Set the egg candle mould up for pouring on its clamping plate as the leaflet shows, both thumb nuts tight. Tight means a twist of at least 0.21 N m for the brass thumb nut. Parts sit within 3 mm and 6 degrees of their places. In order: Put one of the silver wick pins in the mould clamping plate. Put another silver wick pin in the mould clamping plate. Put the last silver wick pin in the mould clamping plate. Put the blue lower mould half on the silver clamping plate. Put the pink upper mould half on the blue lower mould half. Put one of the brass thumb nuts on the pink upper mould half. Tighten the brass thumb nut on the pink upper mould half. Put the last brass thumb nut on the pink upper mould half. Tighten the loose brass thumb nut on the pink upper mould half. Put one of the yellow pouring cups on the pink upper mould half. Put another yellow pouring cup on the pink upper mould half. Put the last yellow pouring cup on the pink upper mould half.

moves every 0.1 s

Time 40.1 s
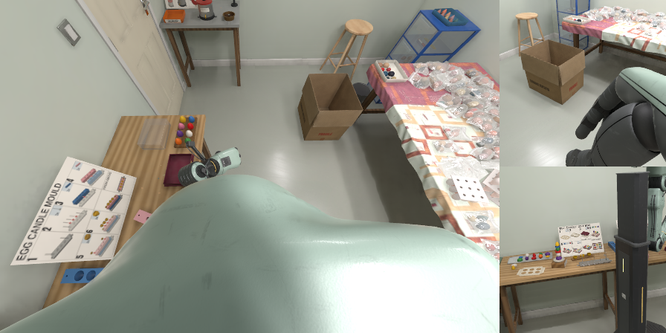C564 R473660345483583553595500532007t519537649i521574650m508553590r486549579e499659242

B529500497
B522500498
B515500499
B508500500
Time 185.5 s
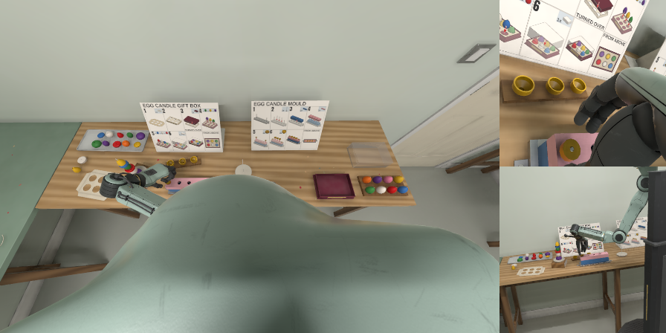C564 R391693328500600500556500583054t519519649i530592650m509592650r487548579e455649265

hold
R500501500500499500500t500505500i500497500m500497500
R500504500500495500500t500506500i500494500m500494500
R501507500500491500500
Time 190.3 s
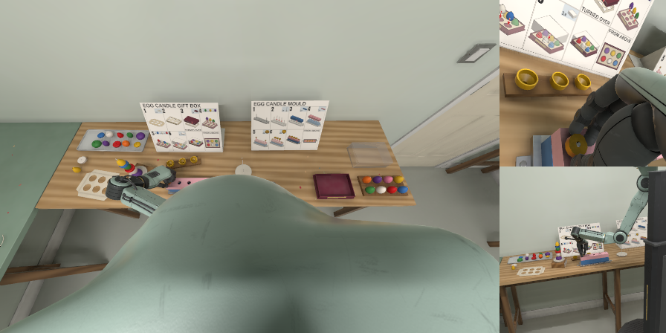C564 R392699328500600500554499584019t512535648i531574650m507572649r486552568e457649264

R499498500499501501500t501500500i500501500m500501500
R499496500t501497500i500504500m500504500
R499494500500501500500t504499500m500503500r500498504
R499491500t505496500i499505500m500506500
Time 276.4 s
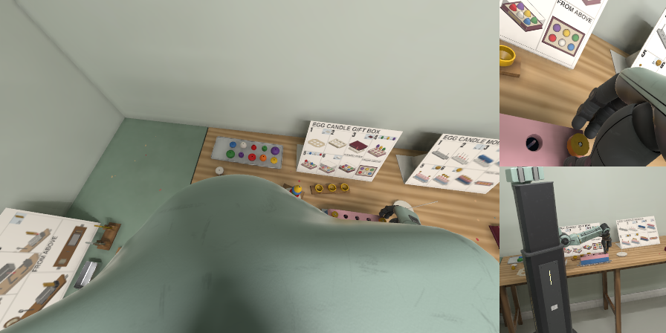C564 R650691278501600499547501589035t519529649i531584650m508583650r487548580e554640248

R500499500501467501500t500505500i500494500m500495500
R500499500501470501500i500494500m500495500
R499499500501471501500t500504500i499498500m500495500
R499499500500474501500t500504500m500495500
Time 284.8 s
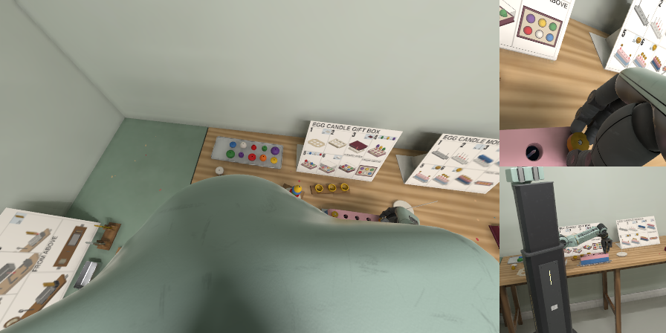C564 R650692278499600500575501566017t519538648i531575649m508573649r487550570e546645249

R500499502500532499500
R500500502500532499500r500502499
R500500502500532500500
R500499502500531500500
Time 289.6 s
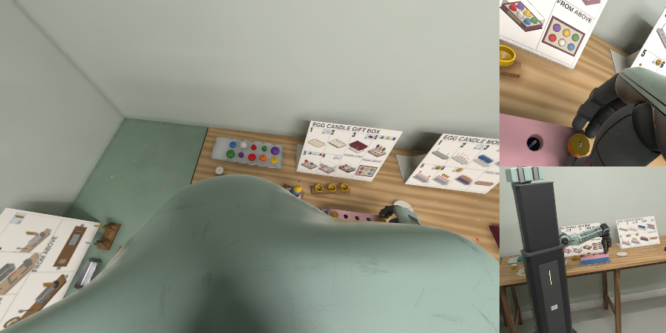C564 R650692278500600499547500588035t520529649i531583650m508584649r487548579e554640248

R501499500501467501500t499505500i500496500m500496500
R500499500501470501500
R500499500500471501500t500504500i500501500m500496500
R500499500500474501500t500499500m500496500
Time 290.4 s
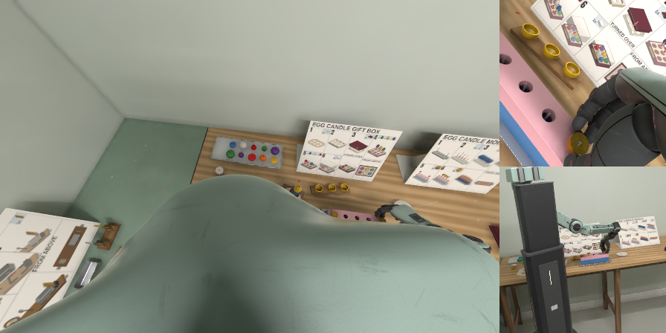C564 R650691278500600500479500598028t520532649i531583650m508575650r487548579e577619248

R499500500500514500500m500499500
R499500500500521500500t500506499i500498500m500499499
R500500500500526500500t501514497i499493499m500495498r500500497
R500500500500528500500t502522494i499490498m500491496r500500496
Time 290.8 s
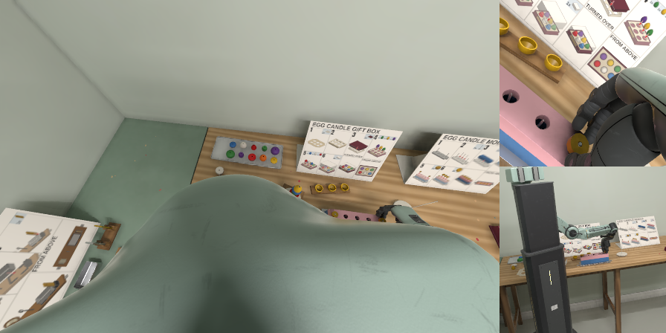C564 R650691278500600500509500600024t519535648i530581650m508574649r487548579e567630247

R499500500500529500500t502519494
R499500501500532500500t502519494i500494498m499490496r500500497
R499500501500535500500t502518495m499489496r500500497
R499499502500536499500r500500497
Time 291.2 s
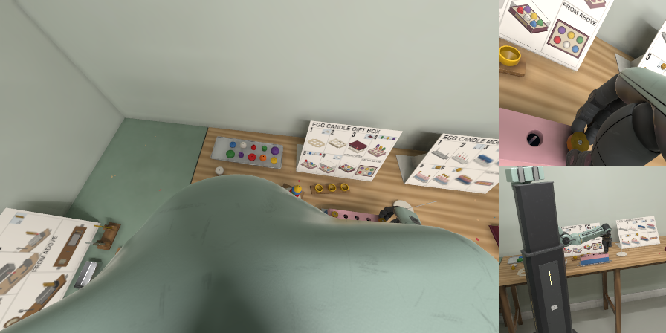C564 R650692278499600500554500584018t520537648i530576648m508573649r487548574e552641248

R500499502500535499500i499495499r500501497
R500500501500533500500r500501497
R500500502500532500500
R500500502499532499500r500501497
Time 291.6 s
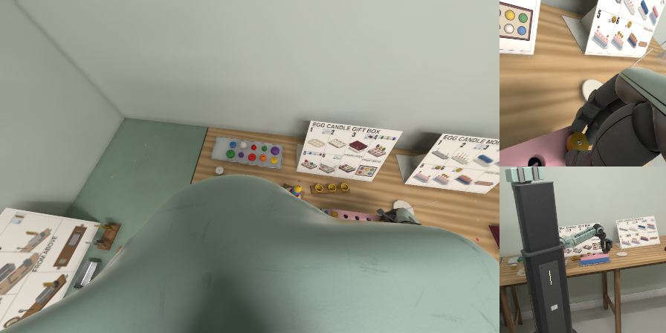C564 R650692278499600501589501546018t520537648i530576649m508573649r487549570e541648251

R500500502499531499500
R500500502499531500500
R500500501499532500500r499502499
R501500501499531500500
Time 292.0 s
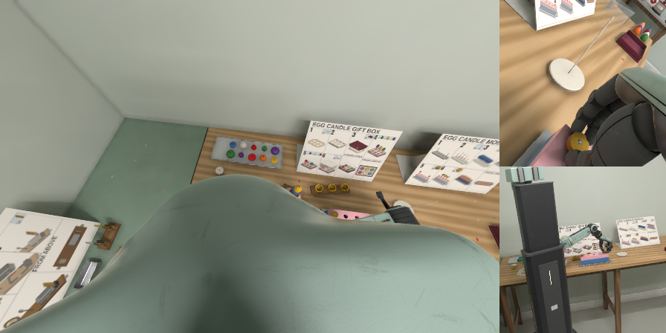C564 R650692278499600500600501499018t520537648i530576649m508573649r487551568e537650256

R501500502499531500500
R501500502499532500500
R501500501500533500500
R501500501500534500500
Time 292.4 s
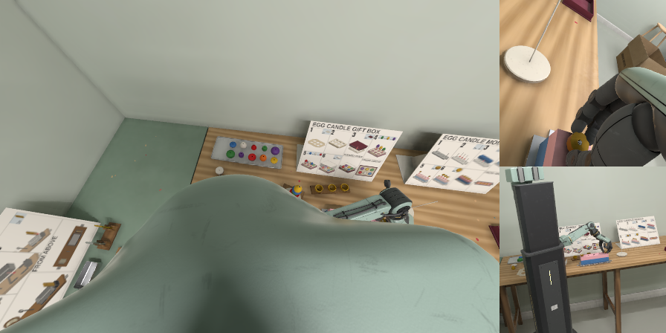C564 R650692278500600501588501453018t519537648i530576649m508573649r486552568e540647261

R501500501499536501500
R501500501499538501500
R501500501499538501500
R501500500499535501500
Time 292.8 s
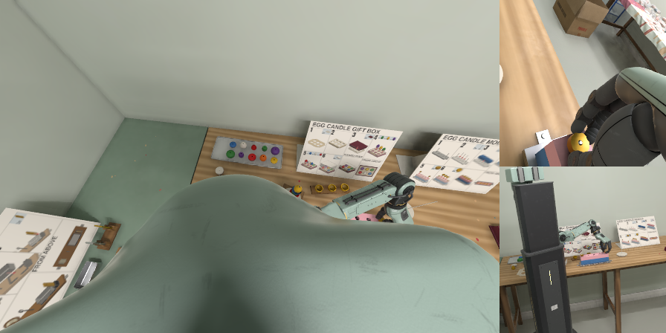C564 R650692278500600501549501413018t516537648i530575648m508574650r486552568e551639269

R500499500499532501500
R501500500499531501500t508519495m499487495
R502499500500529501500
R501499500500524501500t511518495
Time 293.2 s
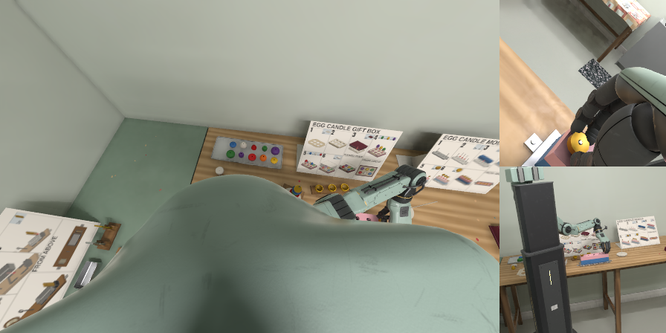C564 R650692278500600500505500400017t514538648i531575648m507573650r486552568e565626275

R500499499500518501500
R500499499500509500500
hold
R501499500t511518494i499495498m500490495
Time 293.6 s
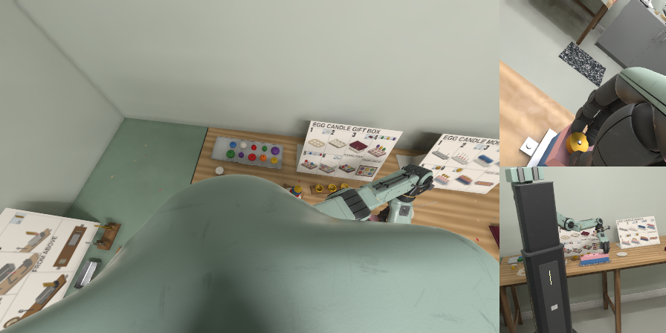C564 R650692278500600500489500401016t515538648i530576649m507571649r486552568e570620277

hold
R501500500
hold
R501500499
Rt511517495
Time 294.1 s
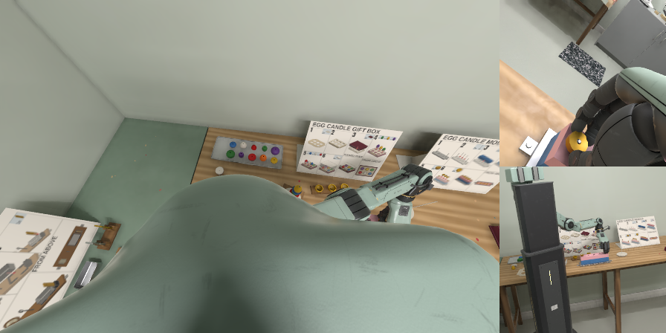C564 R649692278500600500490500401016t517538647i530576648m508571649r486552568e570620277

Rt508512497i499496499m500494497
R502499499500500500500t502504499i500499499m500498499
R503499499500498500500t499500500i500501500m500501500
R503499499500492500500t500499500
R502499500500484500500i500501500m500501500
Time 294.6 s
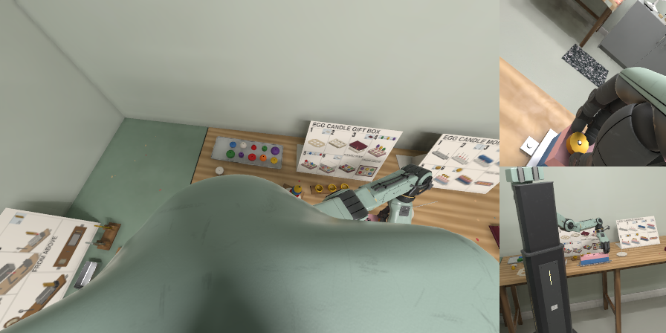C564 R650692278500600500495500400020t515536648i530577648m508573649r486552568e568622276

R501500500500477500500t502500500i500502500m500501500
R500499500500472500500t501498500i500504501m500503500
R500499500500468500500t502495500i500506501m500509500r500498504
R500500500500466499500t503499501i500504502m501503501r501496512
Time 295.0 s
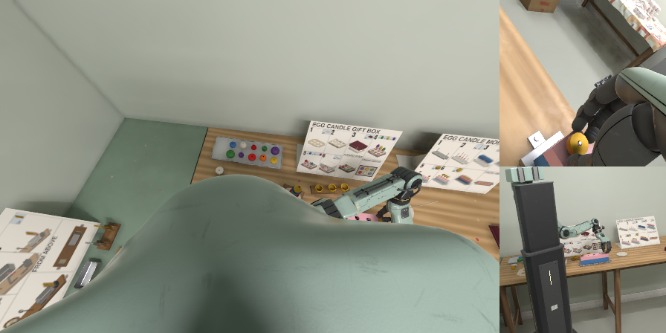C564 R650691278499600501536501407026t517533648i530581649m508577649r486552568e556635272

R500501499500465499500i500499501
R499501500500464499500t502500500m500501500
R499500500500469499500i500495500
R499500499500477500500t500499500i500495500m500502500
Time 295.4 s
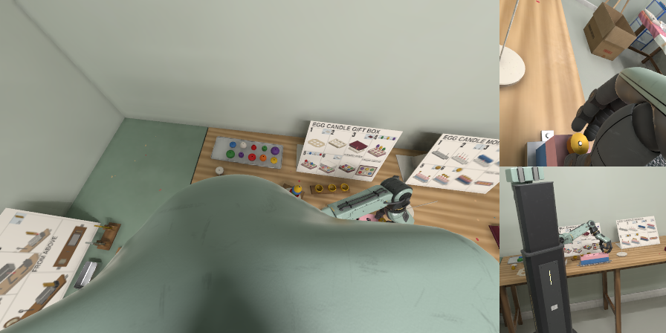C564 R650691278500600500577500437028t519532648i530580650m508580650r487548579e544645264

R500501500501487500500i500495500
Rt500499500i500495500
R500501500500505500500i500495500
R500500500500513500500t500501500i500499500m500499500
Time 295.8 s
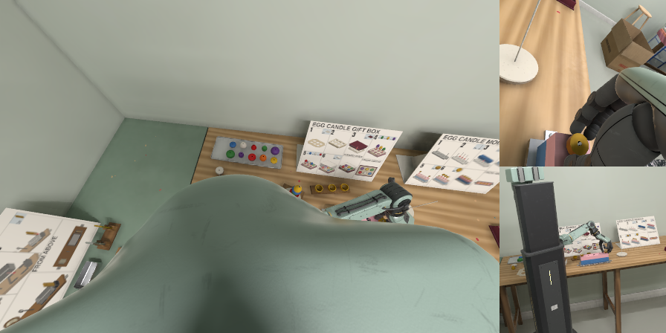C564 R650691278500600500583500444027t519531648i531574650m508580650r487548580e542646263

R499500501500523500500t501510498i499496498m500495498r500501499
R499501500500531500500t502518496i499493497m499491497r500500496
R500500500499535500500t502521494i498490496m499490496
R500500499499536501500t503517495m499494498r500500496
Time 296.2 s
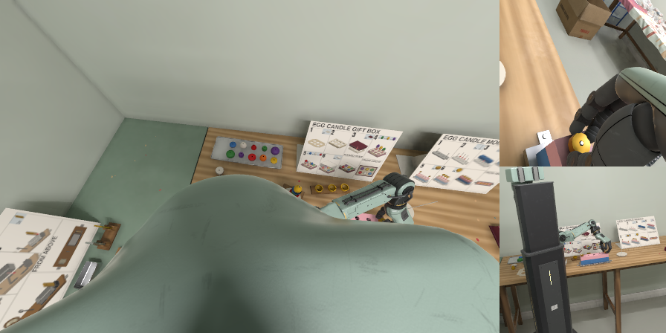C564 R650692278500600500551500414019t517537648i531573649m508575649r487548576e551640269

R499500499500534501500t505512497i498492498m500496499r500500497
R499499499500532501500r500500497
R499499499500529501500t508514497m500494498r500500497
R498499499500524501500t506516496i499492498m500493497r500501497
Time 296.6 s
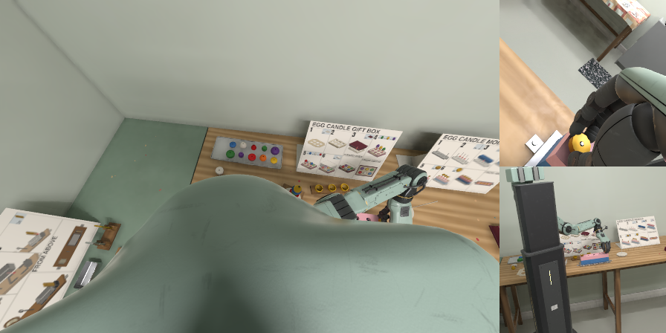C564 R650692278500600500505500400018t517537648i531571649m508576649r487548573e565626276

R498499499500517500500t507518495m500492497r500501497
R498499499500509500500i498492497r500501497
hold
R498499499500500501500t509518495r500501498
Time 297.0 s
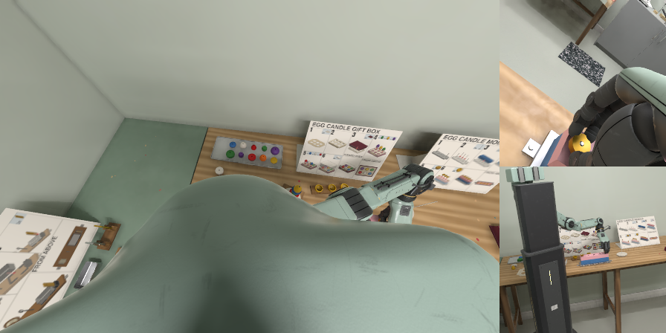C564 R650691278500600500489500401016t516538648i531571649m508576649r487550569e570619277

hold
hold
R499499500500500500500t510518495r499502499
hold
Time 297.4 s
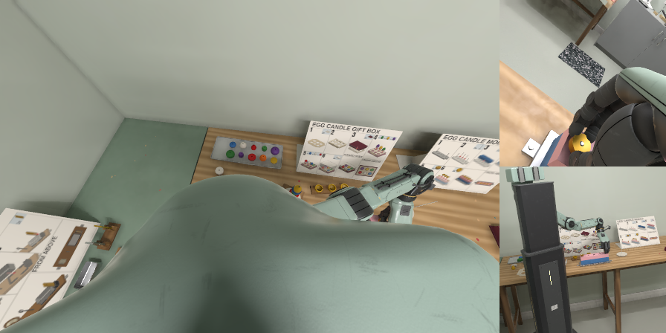C564 R650692278500600500489500401016t516538648i531571649m508576649r487551568e570619277

hold
hold
Rt511518494
hold
hold
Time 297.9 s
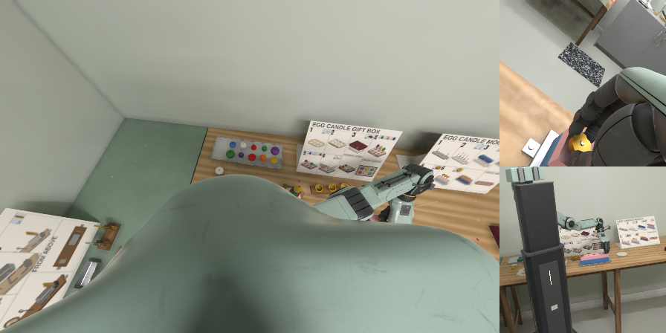C564 R650691278500600500489500401016t517538648i531571649m508576649r486552567e570619277

hold
Rt509514496i498493498m499493497
R498500499501498500500t503505499i499497499m500497499
R498500499501492500500t499500500i500501500m500501500
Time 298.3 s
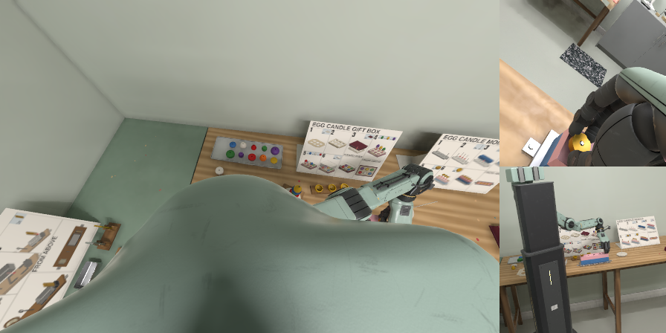C564 R650692278500600500492500400018t517537648i532571649m508576649r486552567e570620277

R498500499500485500500t500499500
R498500500500477500500i500501500
R499500500500472500500t500500499i500501500m500502500
R499500500500468500500t499499500i500502500m500503500
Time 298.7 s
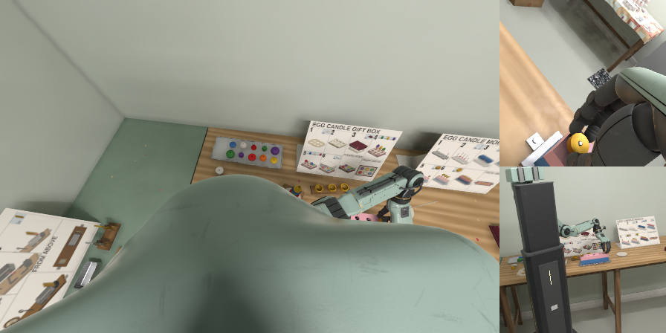C564 R650691278499600500527500404022t518535648i532574650m508577649r486552567e560631274

R500500500500465500500t500497501i499505500m500503501r500498505
R500500500501464499500t501498501i499500500m500497501r501496513
R500500500501463499500i499500500
R499499500500468499500t501500500i499500500m500495500
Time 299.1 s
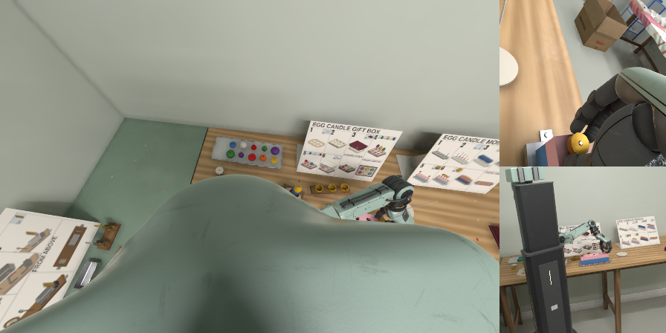C564 R650692278499600500573501431025t519532649i531576650m508576650r487548579e547643266

R500499500500475499500i500501500m500495500
R500500500501484499500m500495500
Rt501507499i500497500m500497499r500500499
R500500501t502518495i499491498m500493496r500500497
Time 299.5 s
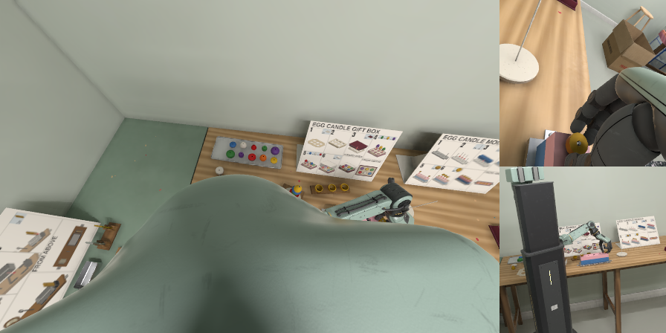C564 R650691278499600500584501446021t519534648i531576650m508573650r487548580e541647263

Rt503528491i498487496m499489494r500500496
R500500501500505500500t503527491i498488496m499488494
R501499501500513500500t503527491i498487496m499487494r500500496
R501499501500523500500t503522493i498489496m500489495
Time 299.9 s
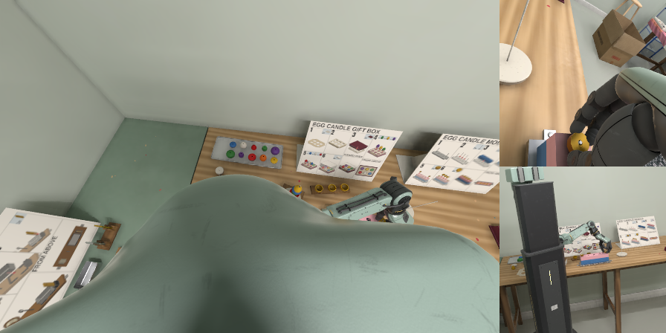C564 R650692278499600501576501435016t517537648i531573649m507572649r487548575e543645264

R501499500500533500500t504524492i498488496m500487495r500500497
R500499500499536500500t507526491i498488496m500487494r500501497
R499499500499530500500t510526491m500486494r500501497
R499499500499521501500t512526491r500501497
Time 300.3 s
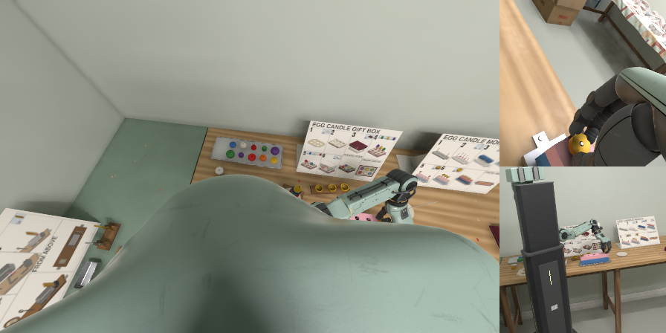C564 R650692278500600500539500408015t512538647i532572649m508573650r487549571e553637271

R499499499500511501500t514526491m499485493r500501497
hold
R499499500
Rt516526491r500502499
R499499500500502500500
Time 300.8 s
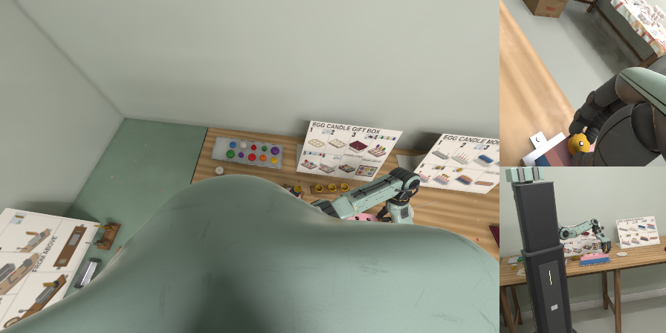C564 R650692278500600500534500406015t512538647i532572649m508573650r487550568e556635272

R499499500500509500500
R499499500500517500500t517526491i497488496m499485493
R499499500500520501500
R501499500500521500500
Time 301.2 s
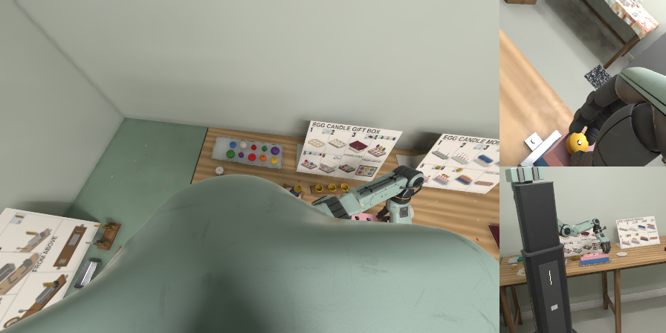C564 R649692278499600500514500401014t514539647i532573650m508570648r487552568e562629275

R503499501500521500500t516526491i496486495m499489496
R503499501500518500500
R503499500500511500500t519526490i496485494m500492496
R502499500
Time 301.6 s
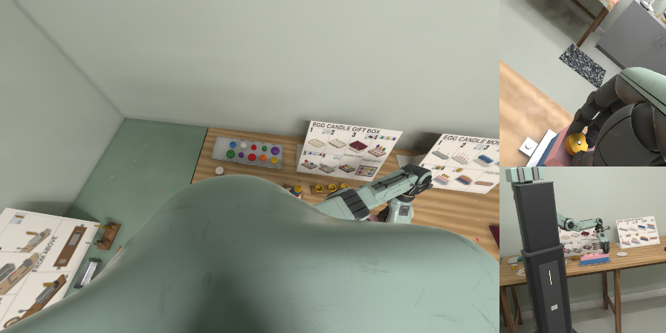C564 R649692278500600499490499401012t511540647i531573650m507569648r487552568e570620277

hold
Rt522526490
R500500500500500500500
hold
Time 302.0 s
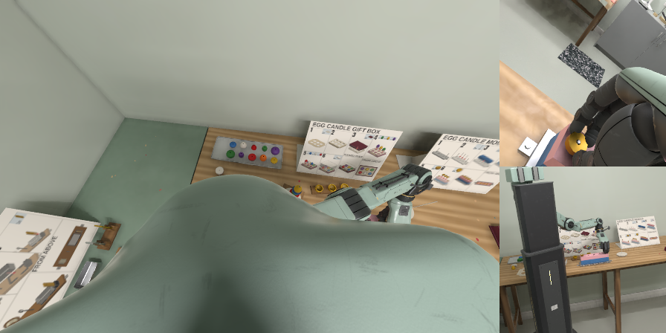C564 R649692278500600499490499400012t512540647i531574650m508569648r487552568e569620277

hold
hold
R500500500500500500500
hold
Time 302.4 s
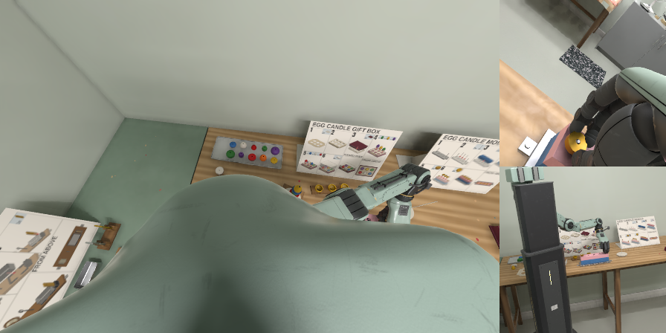C564 R649692278500600499492499400012t513540647i532574650m508569648r487552568e569621277

hold
hold
R502499499t514522493i496485495m499493498
R503498499501501500500t509510498i498493498m500497499
R503498499t501500500i500501500m501500500
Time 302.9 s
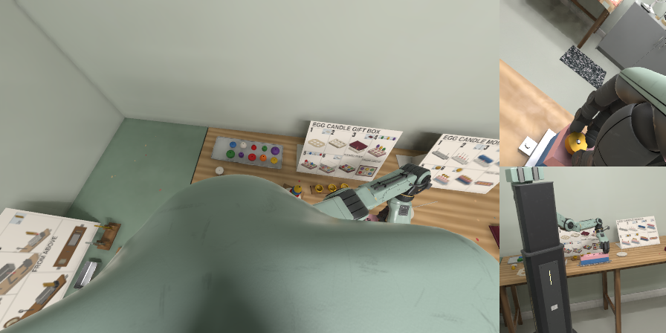C564 R649692278500600499492499400013t513540647i531575650m507569648r487552568e569621277

R503498499501502500500t500501500i501500500m501500500
R503497500t501501500m500500499
R503496500
R503494500500501499500t502500499i500501499m500501499
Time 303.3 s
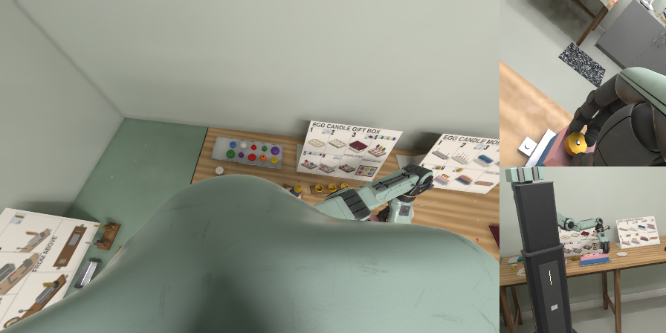C564 R649691278499600500490500400016t511538647i532576650m508570648r487552568e570620277

R502492500500502499500m500501499
R502488500t503497499i499505500m500505499r500500501
R501487500t505491501i499508501m500512501r500498505
R500491500t505488502i499511501m500516502r500497508
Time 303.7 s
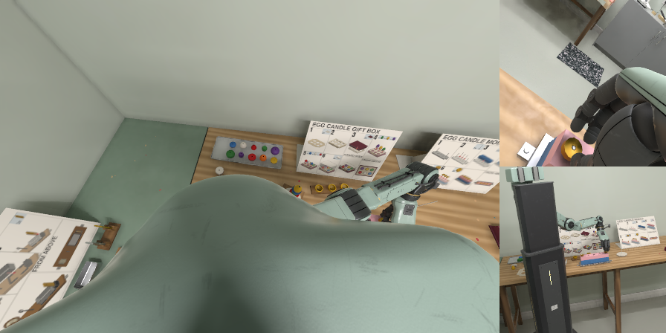C564 R650687278500600500489500401024t514535647i531580650m508576648r487551569e570620277

Rt504488502i500512500m500514502r500497508
Rt503489501i500510500m500511501r500499506
Ri500505500r500500504
Rt501496500
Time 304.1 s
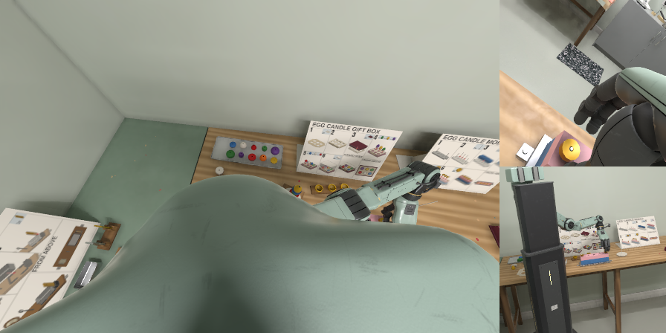C564 R650686278500600500489500401052t519521649i531592650m508592650r487549578e569620277

Rt501502500m501500500r500500502
R499498501500498500500
R497495501500496500500t501509500i499497500m500497500r500500499
R493493501500494500500t500501500i500498500m500499500r500499500
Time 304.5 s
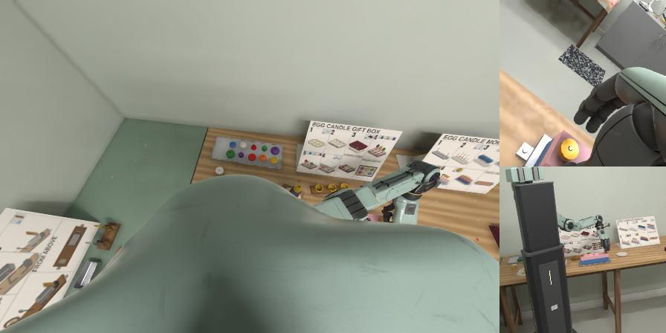C564 R649685278500600500492500400049t520523649i531592650m508592650r487549580e568622277

R489493501500491500500t500502500i500498500m500498500r500499500
R487494501500487500500t499497500m500499500r500500501
R485495501500484500500
R483495501500483500500
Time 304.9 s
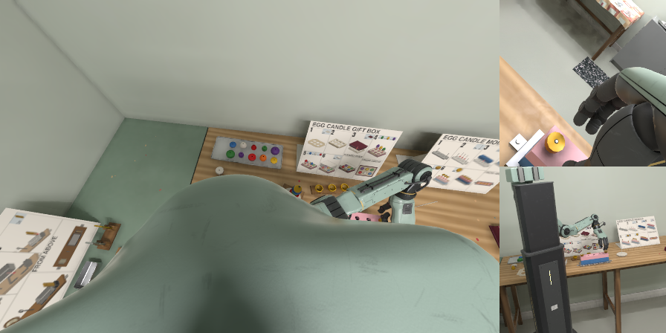C564 R644682279500600500511500401047t519524649i531590650m508590650r487548580e558633274

R482496502500482500500t500499500
R483496502500482500500
R483497502500482500500
R483497502500482500500
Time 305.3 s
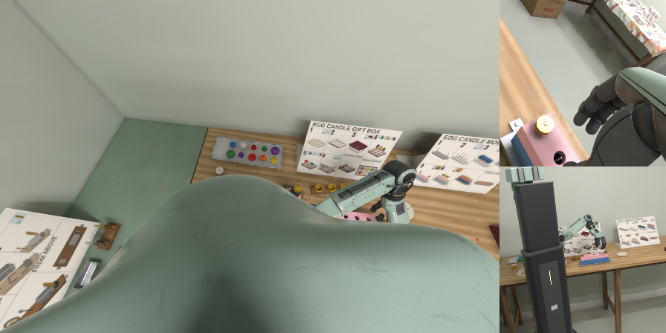C564 R636680280500600500538500407048t519523649i531590650m508590650r487548580e545643270

R483497502500482500500
R484498502500483500500
R484499502500483500500
R484499503500482500500
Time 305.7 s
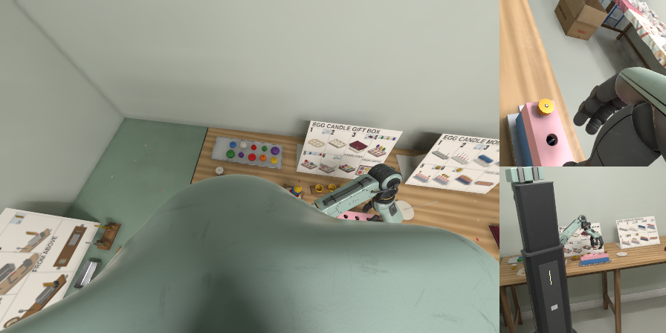C564 R629679281500600500561500421048t519523649i531590650m508590650r487548580e534649266

R483498502500482500500
R483498502500482500500
R484499502500482501500
R484500502500483501500
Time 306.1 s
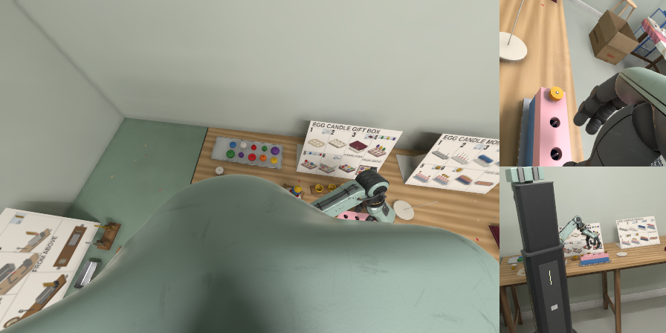C564 R622678282500600500581500442048t519523649i531590650m508590650r487548580e524654261

R485500502500483500500
R485500502500482500500
R484500502501482500500
R484500502501483500500
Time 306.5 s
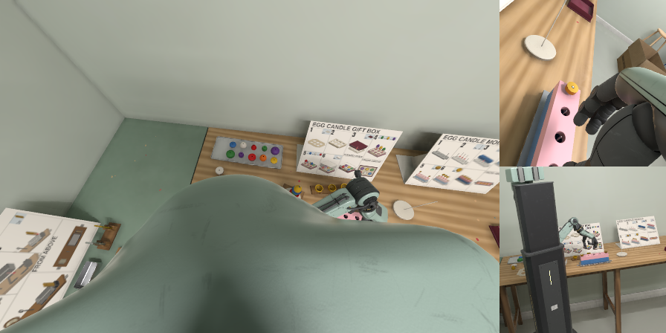C564 R615678283500600500594500466048t519523649i531590650m508590650r487548580e514657255

R484500502500483500500
R484501502500482500500
R485502502500482500500
R485502503501482500500
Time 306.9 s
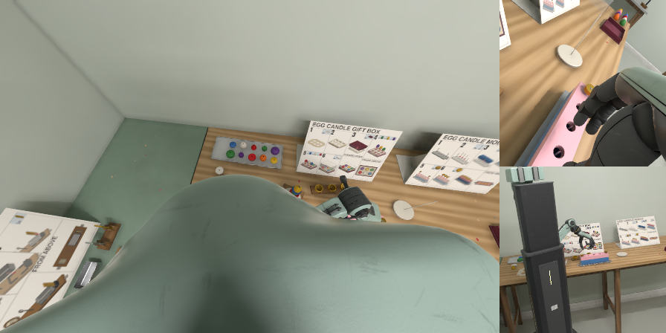C564 R608678284500600499600500493048t519523649i531590650m508590650r487548580e506658251

R485503502501483500500
R484505502500483501500
R485505502500483501500
R487506502500485500500
